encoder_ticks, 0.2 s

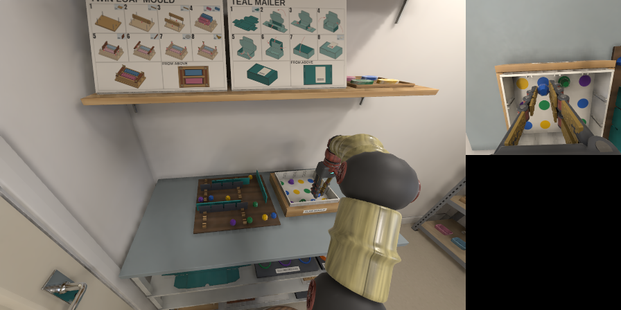R joints 45 14 21 79 1 67 -33, 465 -429 95, 0 1 -100, 21 98 1, 26. Torso joints 36. Base. Camera 59 160 707, 79 -26 -56, -31 -95 0
2560,2205,2289,2944,2057,2805,1669,26,36,0,0,2048

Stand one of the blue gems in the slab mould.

2559,2211,2311,2961,2057,2760,1668,18,36,0,0,2048
